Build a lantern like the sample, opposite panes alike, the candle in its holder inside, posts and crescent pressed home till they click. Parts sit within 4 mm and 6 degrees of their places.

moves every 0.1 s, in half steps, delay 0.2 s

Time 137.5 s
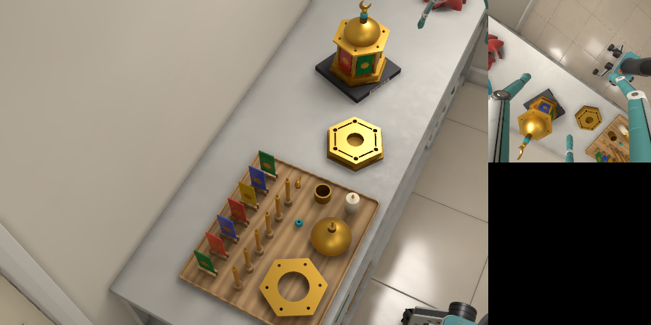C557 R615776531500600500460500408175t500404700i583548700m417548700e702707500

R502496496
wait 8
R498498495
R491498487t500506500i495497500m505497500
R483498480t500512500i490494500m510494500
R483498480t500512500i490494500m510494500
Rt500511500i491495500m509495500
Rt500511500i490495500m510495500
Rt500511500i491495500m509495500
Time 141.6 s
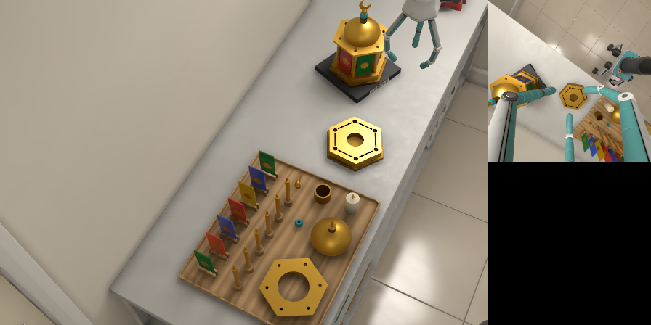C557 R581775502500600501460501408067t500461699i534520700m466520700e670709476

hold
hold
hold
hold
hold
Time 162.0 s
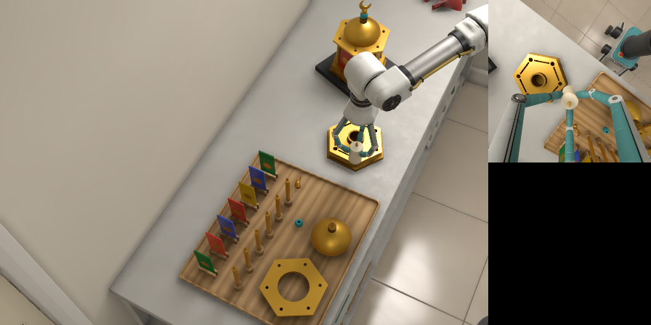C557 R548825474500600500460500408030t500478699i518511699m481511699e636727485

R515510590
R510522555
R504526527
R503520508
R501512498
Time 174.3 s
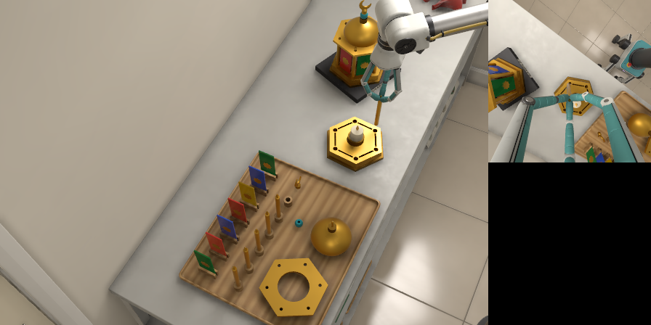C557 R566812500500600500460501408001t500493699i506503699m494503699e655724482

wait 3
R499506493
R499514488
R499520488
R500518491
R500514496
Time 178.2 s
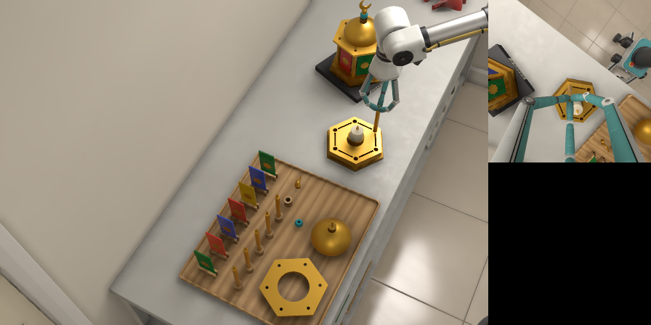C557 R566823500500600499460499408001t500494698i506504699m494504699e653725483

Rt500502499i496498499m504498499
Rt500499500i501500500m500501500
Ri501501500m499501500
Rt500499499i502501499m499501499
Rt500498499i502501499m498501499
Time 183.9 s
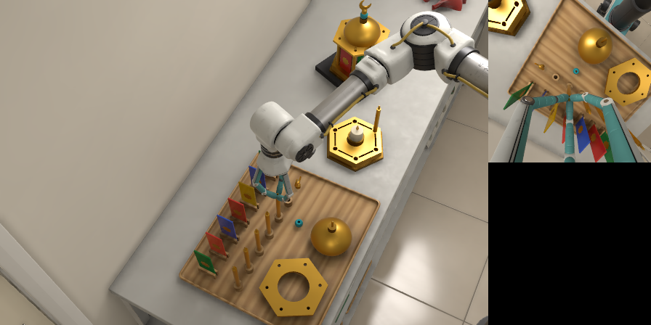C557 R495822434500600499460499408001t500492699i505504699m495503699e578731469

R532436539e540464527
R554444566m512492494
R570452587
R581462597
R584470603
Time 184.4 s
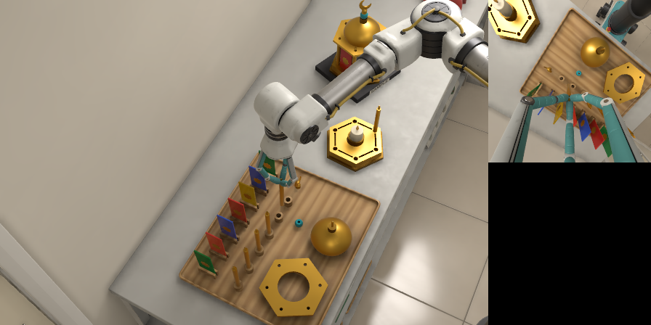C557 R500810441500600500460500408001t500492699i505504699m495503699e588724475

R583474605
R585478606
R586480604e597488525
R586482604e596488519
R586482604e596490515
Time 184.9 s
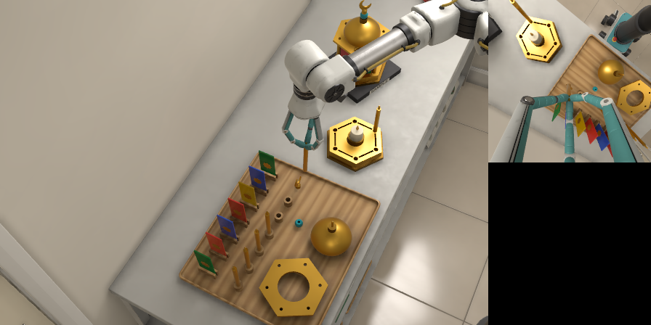C557 R516805462500600499460499408001t500492699i505504699m495503699e605723482

R586486604501500498500e591496511
R585488606i488490494m512492495e587498506
R585492606e581500503
R585500606e576500501
R585510606503500499500
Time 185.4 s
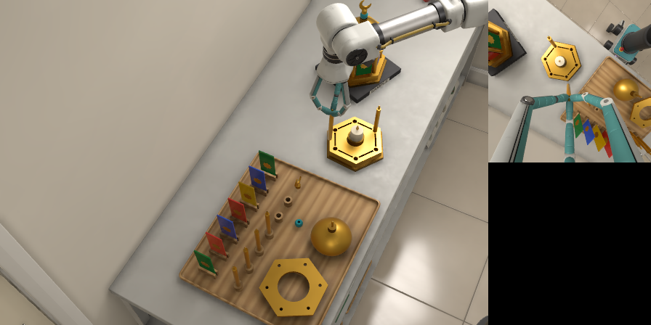C557 R533802485500600499460499408001t500492699i505503699m495503699e625721485

R575524594
R559538573
R540544545
R522542523
R510532507
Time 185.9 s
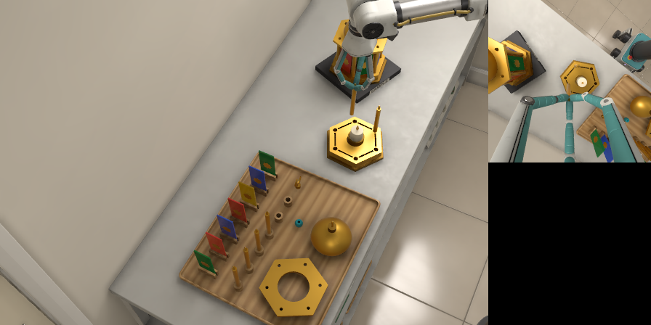C557 R550805506500600500460500408001t500491699i505503699m495503699e639722485

R504520500
R502510496
hold
hold
hold
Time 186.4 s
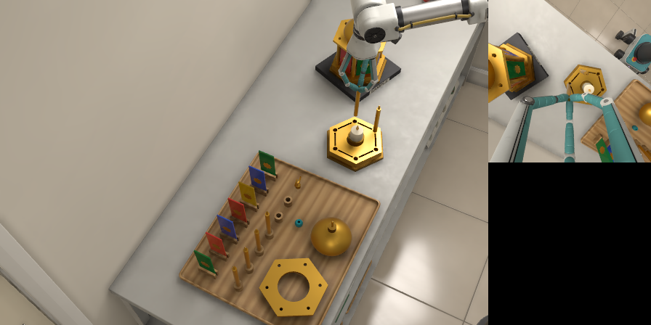C557 R552813510500600500460500408001t500491699i505503699m495503699e640724485

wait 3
R500506491
R499514488
R500518487
R500518491
R501514494
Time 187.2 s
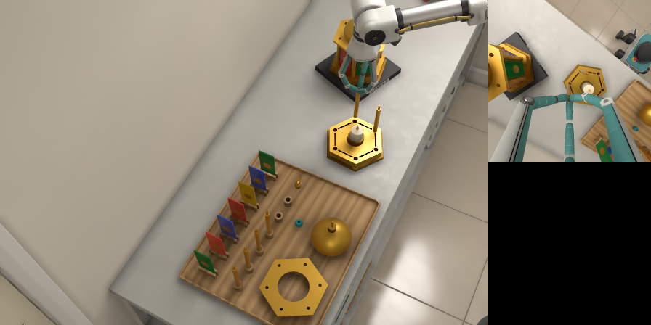C557 R552814509500600500460501408001t500491699i505503699m495503699e640724485

R502510496
R501508498
R501506498
R501508498
R500506496
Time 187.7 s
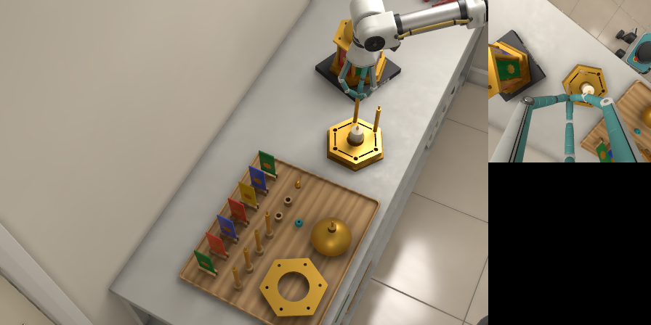C557 R552818508500600500460500408001t500491699i505503699m495503699e640725485

R500504496
Ri489490494m511492495
R502498496
hold
hold
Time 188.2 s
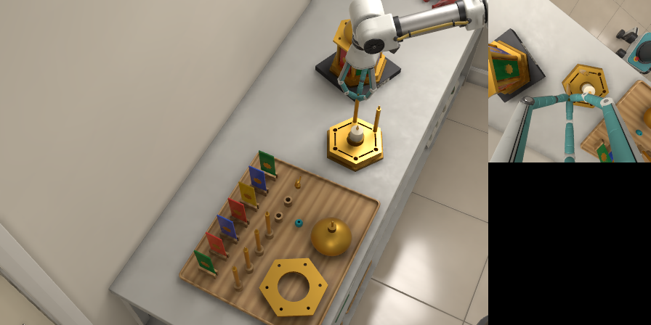C557 R552819508500600500460500408001t500491699i505503699m495503699e639725485

R503504499499500502500
R501510503
R502516505
R501518503
R502520501
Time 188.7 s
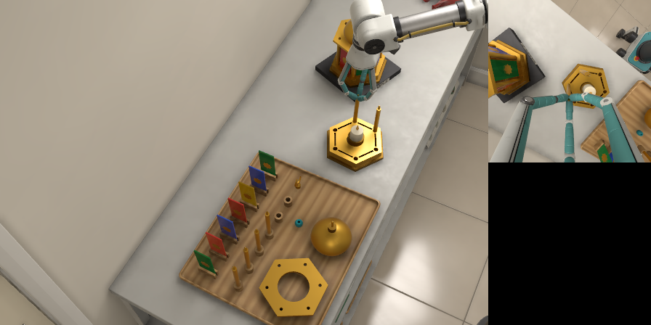C557 R552821509500600500460500408001t500491699i505503699m495503699e639725485

R501520498
R504524497
R504530497
R504532497i486493495m513493495
R504532500
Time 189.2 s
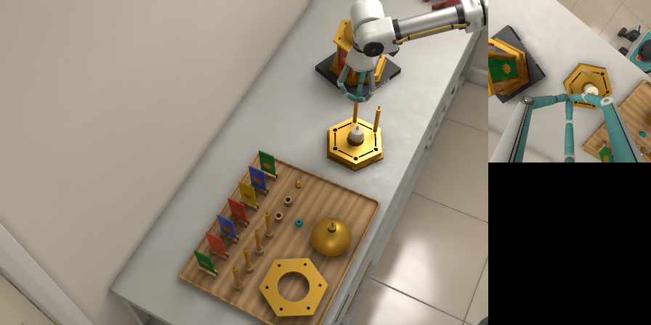C557 R552823509499600500460500408001t500491699i506502698m495502698e638726485

R504532500
hold
R504522500
R505512498
R503502499
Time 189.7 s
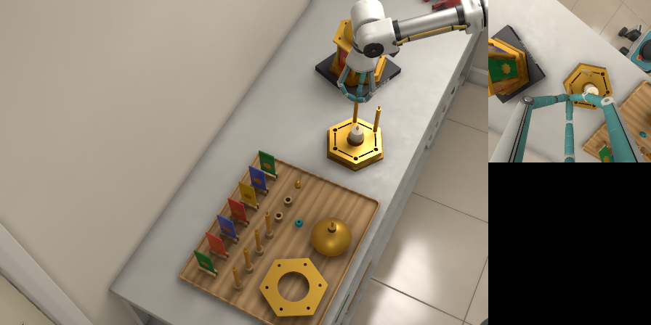C557 R552823509499600501460500408001t500491699i506502698m495502698e638727485

R504496497
R504494497
R504492497
hold
Rt500508497i486491494m514491494
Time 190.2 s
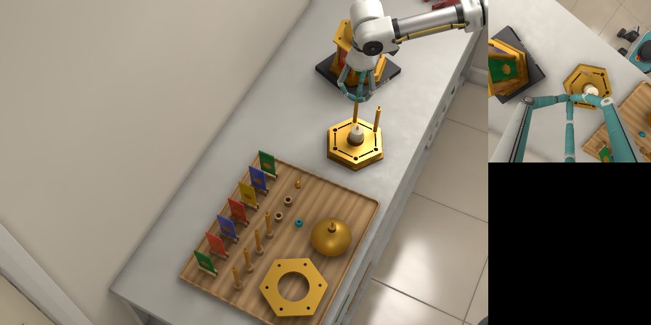C557 R552823509500600500460499408001t500492698i505504699m495504699e638726485

hold
hold
R502494496500500500500t500504499i493495497m507495497
Rt500501500i500501500m500501500
Rt500499500i501500500m499501500
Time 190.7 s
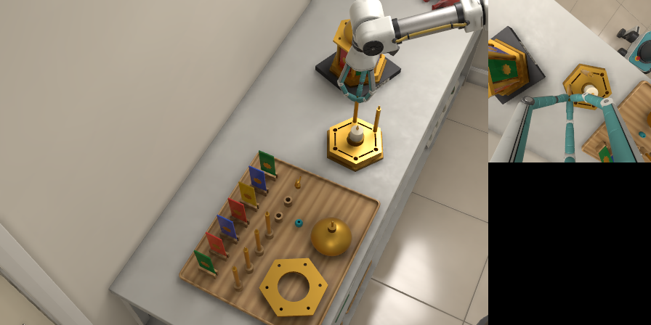C557 R552823509500600500460500408002t500492699i505504699m495504699e639726485

Rt500499500i501501500m499501500
Rt500498500i501500500m498500500
Rt500497500i502501500m498501500
Rt500494500i506503500m493503500
hold
hold
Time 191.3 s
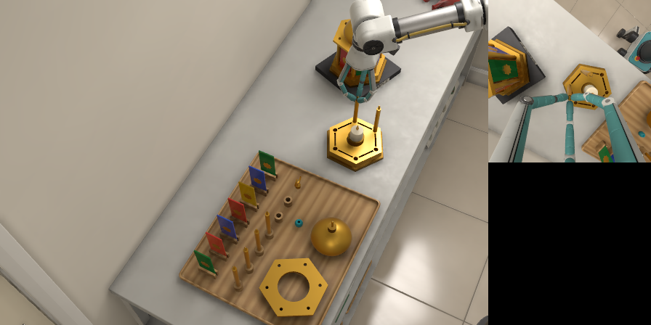C557 R552822509500600500460499408008t500489699i508506700m492505700e639726485

Ri502500500
R502490496
R502478496
R496464491
R488452480
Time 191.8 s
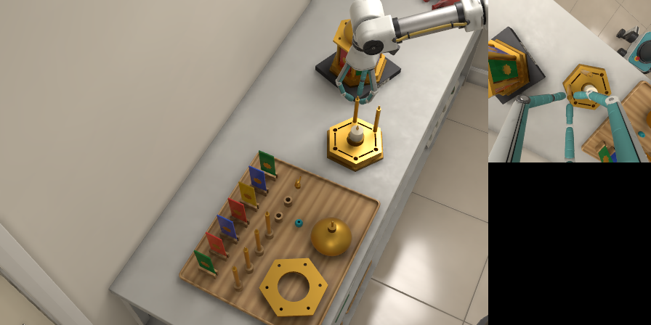C557 R552821509500600500460499408019t500484699i514508700m486508700e639726485

R473452460e487484503
R456460437
R442472416
R429480401
R425486392
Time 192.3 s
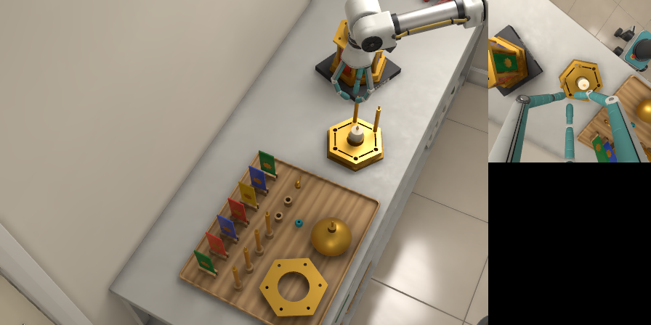C557 R546813501500600500460500408020t500484699i514508700m486508700e636724485

R422490389
R420492388
R420494388e414504492
R420496388e412502489
R422498389e409498485
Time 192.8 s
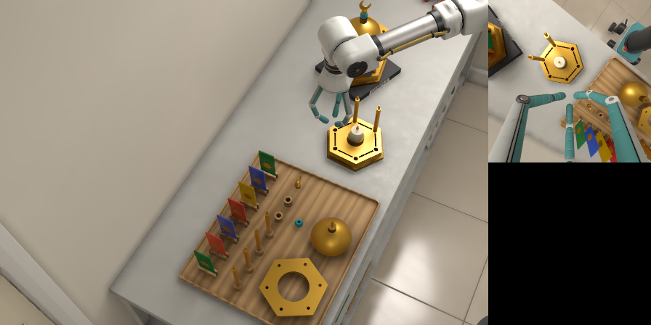C557 R531812481500600500460500408020t500484699i514508700m486508700e624724485

R422500389
R422500389
R420500388
R420502388
R422504389
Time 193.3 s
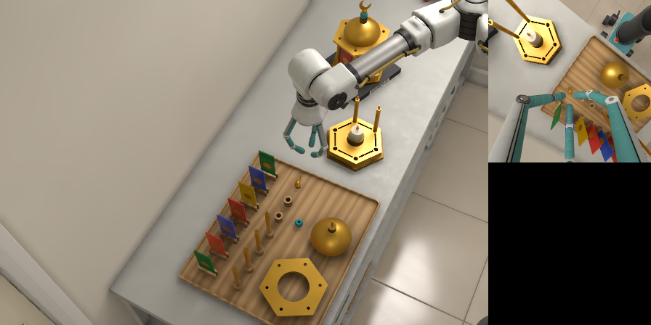C557 R512812455500600500460500408020t500484699i514508700m486508700e600725480

R422506389e405510454
R422508389e404510447
R421514390e404510442
R431526402
R447538424
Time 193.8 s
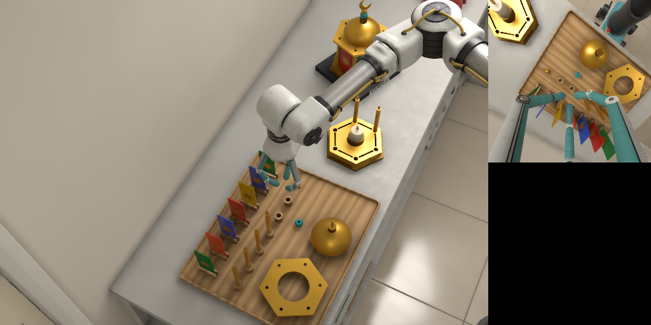C557 R497813434500600500460500408020t500484699i514508700m486508700e582726472

R467540450
R485540472
R497530489
R500520496
R501510498
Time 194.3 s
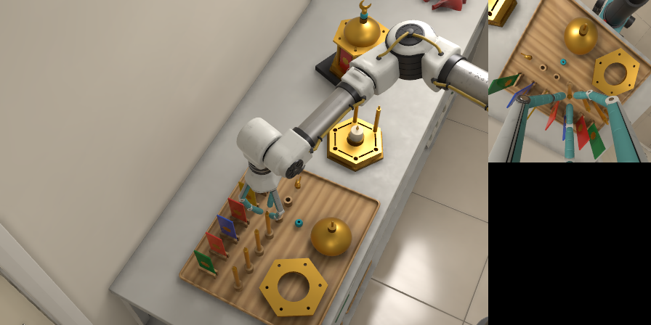C557 R488822422500600500460500408020t500484699i514508700m486508700e569732462

hold
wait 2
Rt500502501i496498500m503498500
Rt500504501i495497500m505497500
R501498498t500505500i495497500
Rt500506500i495497500m505497500
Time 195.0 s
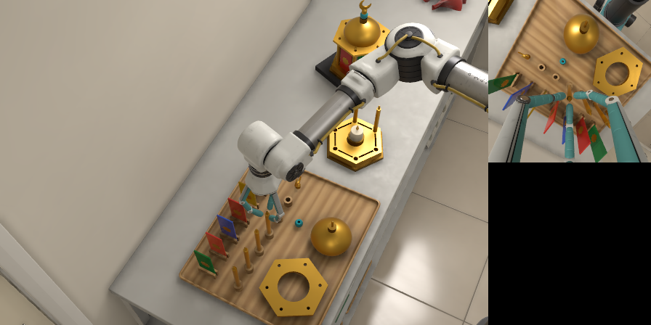C557 R488824422500600499460499408018t500485699i513508700m487508700e569733462

Rt500506500i495497500m505497500
Rt500505500i495497500m505497500
Rt500502499i496498498m503498499
R502496496t500506497i491495496m508495496
R502492496t500510495i486492493m513493493
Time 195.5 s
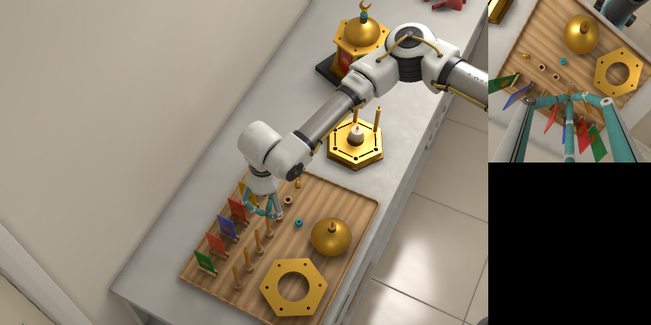C557 R488823422500600499460499408004t500492700i507504701m493504701e569733462

R502482496t500512495i485491493m515492493
R501470498t500511496
R501452498
R508440502
R530436520
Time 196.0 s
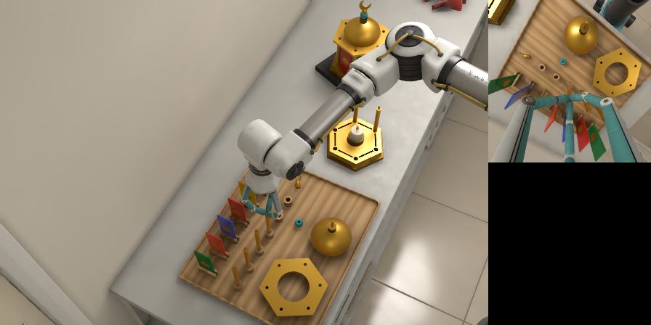C557 R488821422500600499460499408001t500493699i506503700m494504699e569731463

R558444541
R583456562e583476558
R599466575e602480563
R607474581e612484562
R609482582501500498500e619490556
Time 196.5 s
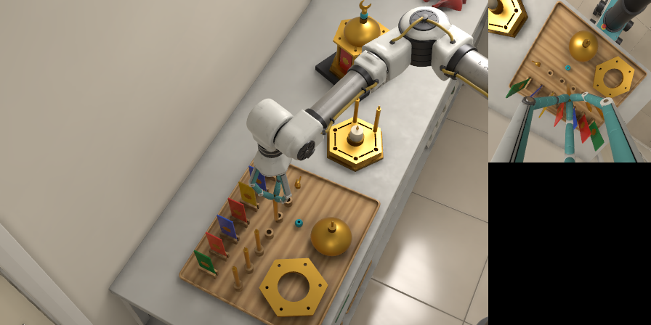C557 R497810429499600500460499408001t500493699i506503700m494504699e582725472

R610486583e620492550
R609486582e620490541
R609490580
R609488580
R610492583
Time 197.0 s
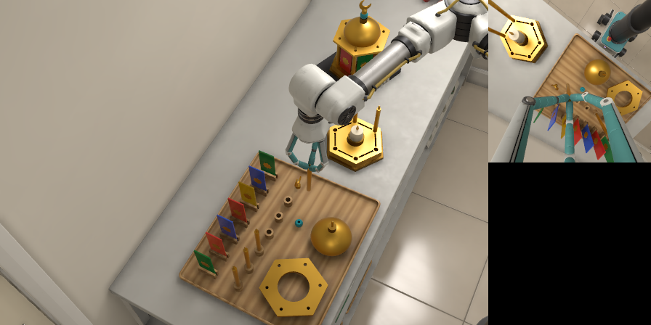C557 R520807448499600500460500408001t500493699i506503700m494504699e608723483

R610492583
R610496583
R610496583
R610500583e623496491
R607506581
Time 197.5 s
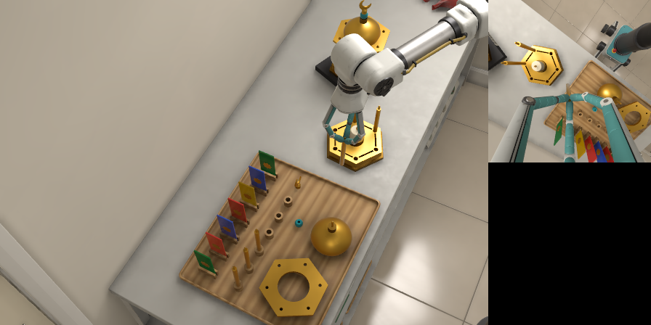C557 R543805466500600500460500408001t500493699i506503700m494504699e635724485

R593514570
R576524554
R550528534
R527528518
R509520505
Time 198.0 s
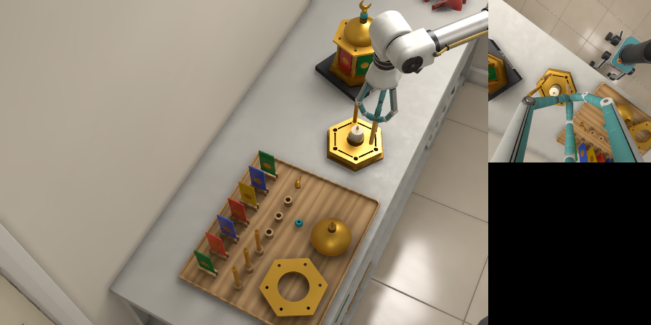C557 R562808481500600500460499408001t500493699i506503700m494504699e653723483

R503514499
hold
hold
hold
hold
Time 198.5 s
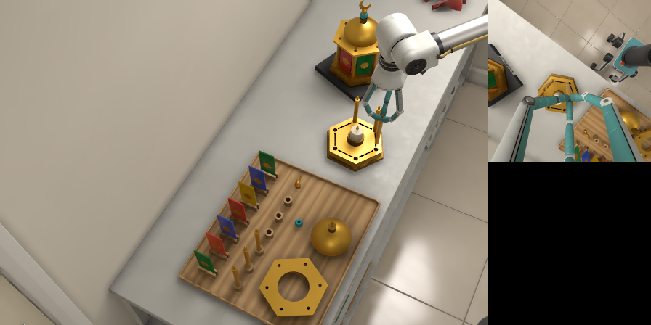C557 R565813484500600500460500408001t500493699i506503700m494504699e655724482

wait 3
R500506491
R501514485
R501518485
R501518489
R501514494t500509497i485492493m514491493
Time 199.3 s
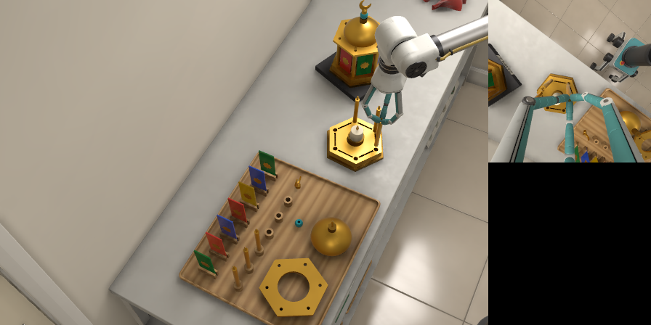C557 R565815482500600500460500408001t500493699i506503700m494504699e655724482

R502510496
R501508498
R501508498
R502508496
R502508496
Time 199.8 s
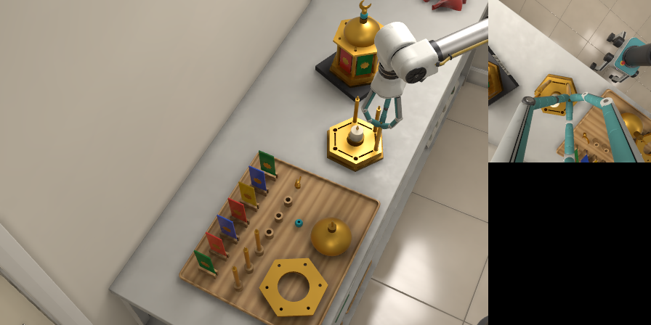C557 R565818482500600500460500408001t500493699i505503699m494503699e654725483

hold
hold
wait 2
R500504500
R501510503
R499518506m515493494
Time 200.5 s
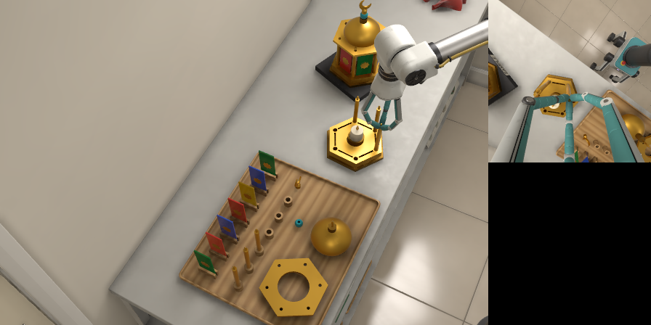C557 R565819482500600500460500408001t500493699i505503699m494503699e654725483

R499520506
R500520504
R502520501
R504524497
R505530496
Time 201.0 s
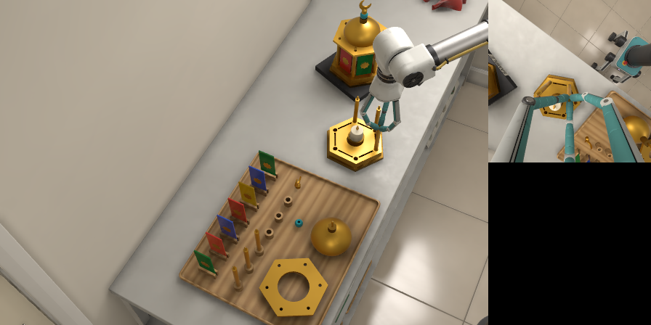C557 R564823484500600500460500408001t500493699i505503699m494504699e653726483

R504532497t500511496i486492494m514492494
R505532498
hold
hold
R505520498
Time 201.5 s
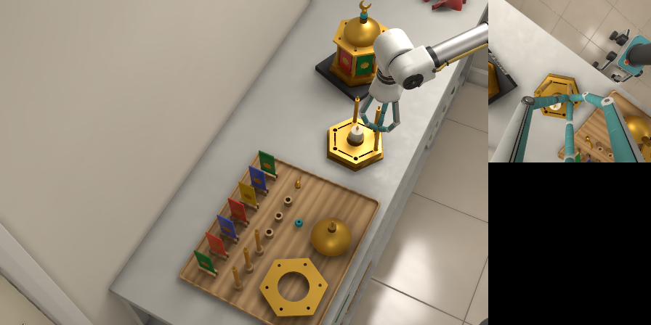C557 R564823483499600501460500408001t500493698i505503698m494504698e653726483

R505510498
R505502498
R505496498
R504494497
R502492496
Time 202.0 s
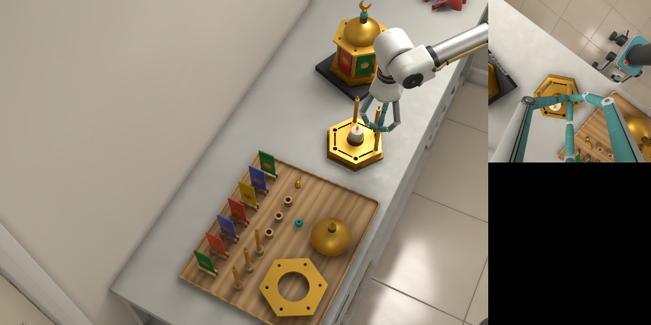C557 R564823484500600500460500408001t500493698i505504698m494504698e653726483

R500492496
hold
hold
Rt500505498i492495497m507496497
Rt500501500i500501500m500501500
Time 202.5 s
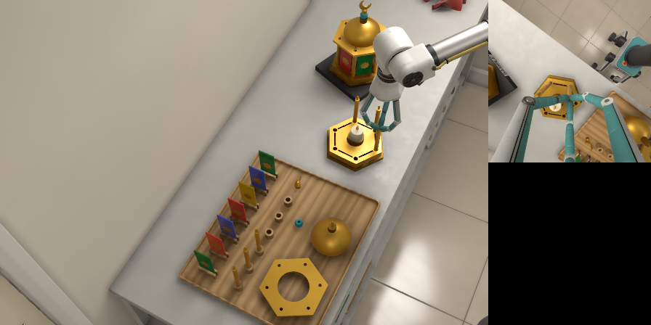C557 R565823484500600500460500408001t500494699i506504699m494504699e653726483

Rt500499500i501501500m499501500
Rt500499500i501501500m499501500
Rt500498499i501501499m498501499
Rt500498500i502501500m497501500
Rt500494500i505503500m495503500
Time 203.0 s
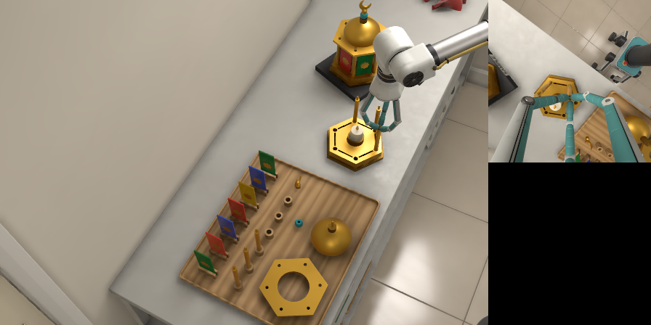C557 R564822484500600500460500408005t500491699i508505700m493505699e653726483

Rt500494501i505502501m495502501
Ri504502500
hold
R502492496t500499500
R502478496
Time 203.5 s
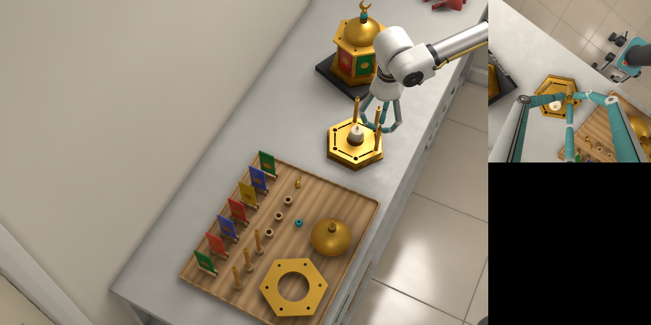C557 R564822484500600500460500408019t500484700i514508699m486508700e653726483

R496464491
R484452483
R464452466
R442460446
R424472430e420494516
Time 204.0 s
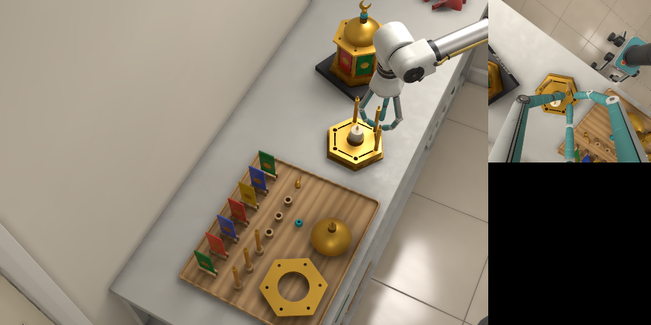C557 R563817482500600500460500408020t500484700i514508699m486508700e654725483

R409482418
R401486412
R400490406
R398492405
R398496405
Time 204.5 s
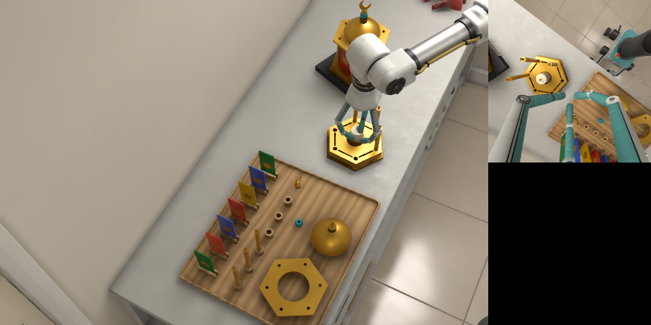C557 R544812465500600500460500408020t500484700i514508699m486508700e632725485

R398496405e378502485
R398498405e375500477
R398498405
R398500405
R398500405
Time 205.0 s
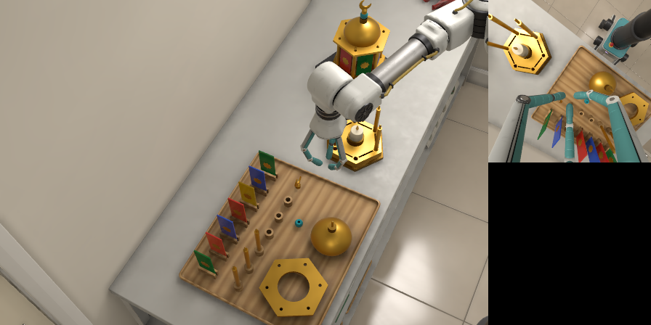C557 R522812446501600500460500408020t500484700i514508699m486508700e604725482

R398502405
R398504405e388508443
R398506405e388508434
R399508408e391510427
R399514408e395514420
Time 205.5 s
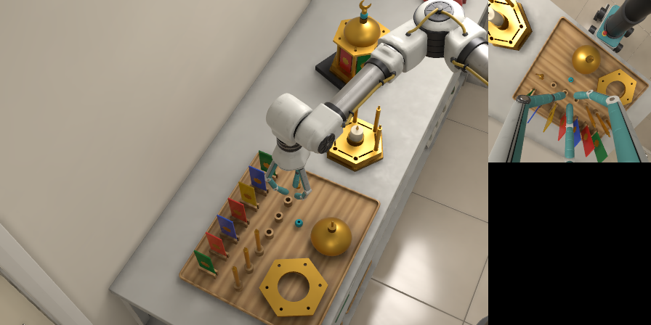C557 R500813426501600500460500408020t500484700i514508699m486508700e579727470

R412524417e414518427
R431538433
R456542458
R478540477
R494530490
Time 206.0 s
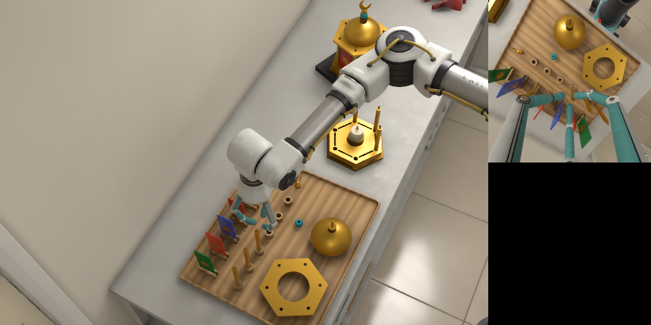C557 R483818411501600500460500408020t500484700i514508699m486508700e563729457

R499520497
R502510496
R502504496
hold
hold
